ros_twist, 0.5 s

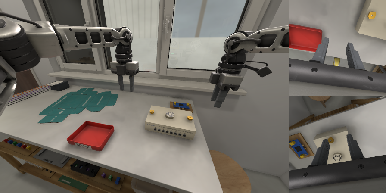R 527 -181 222, 0 0 -100, -100 9 0, 40. L 522 206 242, 0 0 -100, -1 -100 0, 40. Base. Camera 128 22 427, 85 21 -48, 24 -97 0

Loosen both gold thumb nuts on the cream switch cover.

right_twist: {linear: {x: 0.041, y: 0.045, z: -0.055}, angular: {x: 0.00, y: 0.01, z: -2.01}}
right_gripper: {position: 0.040}
left_twist: {linear: {x: 0.048, y: -0.085, z: -0.071}, angular: {x: -0.02, y: 0.00, z: -0.02}}
left_gripper: {position: 0.040}
cmd_vel: {linear: {x: 0.000, y: 0.000}, angular: {z: 0.000}}
